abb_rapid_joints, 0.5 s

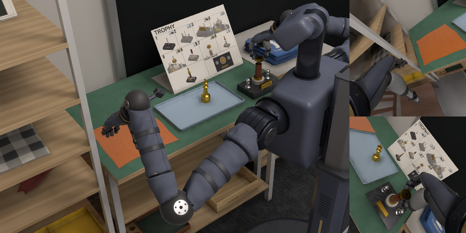R joints 59 87 -49 124 79 -62 22, 469 -345 938, 5 0 -100, 96 29 5, 30, tips 15 24 124, 23 68 125, 6 70 125, -10 42 56, -22 42 51. L joints 5 70 36 119 76 -100 17, 407 454 1009, 0 0 -100, -100 0 0, 96, tips 15 12 123, 21 -106 124, 4 -106 125, -13 -107 122, -28 -104 102. Torso joints 580. Base. Camera -546 1112 1918, 59 -55 -59, -71 -70 -6
T_ROB_R: MoveAbsJ [59.0,86.9,-49.1,123.6,79.2,-61.9,22.0], vmax, fine, tool0;
T_ROB_R: g_MoveTo 30.0;
T_ROB_R: Set_thumb [15.3,24.0,124.5];
T_ROB_R: Set_index [23.5,68.2,125.1];
T_ROB_R: Set_middle [6.2,69.8,125.4];
T_ROB_R: Set_ring [-10.0,42.2,55.9];
T_ROB_R: Set_little [-21.9,41.7,50.7];
T_ROB_L: MoveAbsJ [5.1,70.1,36.0,119.2,76.4,-100.3,16.8], vmax, fine, tool0;
T_ROB_L: g_MoveTo 96.0;
T_ROB_L: Set_thumb [15.0,12.0,123.1];
T_ROB_L: Set_index [21.1,-105.6,124.2];
T_ROB_L: Set_middle [4.0,-106.2,125.3];
T_ROB_L: Set_ring [-12.6,-106.9,121.5];
T_ROB_L: Set_little [-28.2,-104.4,102.2];
Set_torso [579.7];
Set_base [0.0,0.0,0.0];

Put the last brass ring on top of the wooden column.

T_ROB_R: MoveAbsJ [57.5,87.3,-50.2,123.7,77.9,-59.7,22.3], vmax, fine, tool0;
T_ROB_R: g_MoveTo 15.1;
T_ROB_R: Set_thumb [16.3,41.3,120.3];
T_ROB_R: Set_index [22.2,60.3,123.2];
T_ROB_R: Set_middle [6.0,60.9,122.6];
T_ROB_R: Set_ring [-10.5,41.7,56.4];
T_ROB_R: Set_little [-21.2,40.9,51.4];
T_ROB_L: MoveAbsJ [5.2,70.2,35.8,119.2,76.4,-100.1,16.9], vmax, fine, tool0;
Set_base [0.0,0.1,0.0];
